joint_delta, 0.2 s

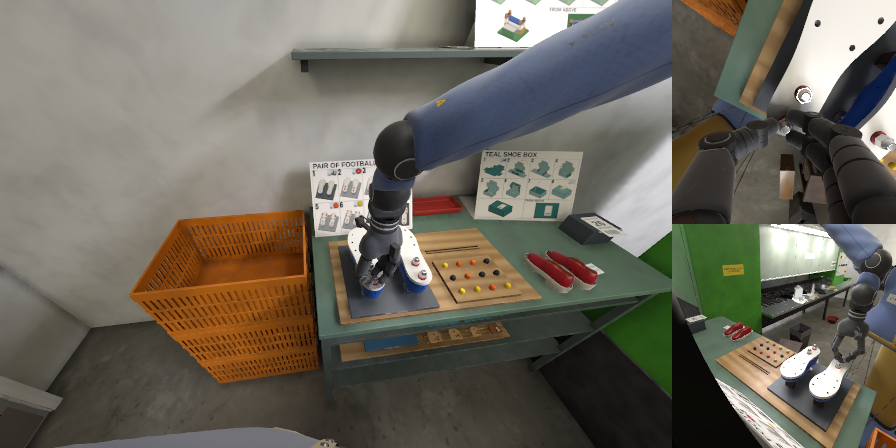R joints 126 10 -116 127 -54 17 -120, 519 71 149, 0 0 -100, 82 -58 0, 9, tips 0 -19 177, 15 12 178, -15 13 178. Torso joints 662. Base. Camera 136 29 639, 72 29 -64, 37 -93 0

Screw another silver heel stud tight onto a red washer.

R486506514498482497742491t500512495i500490496m500492497
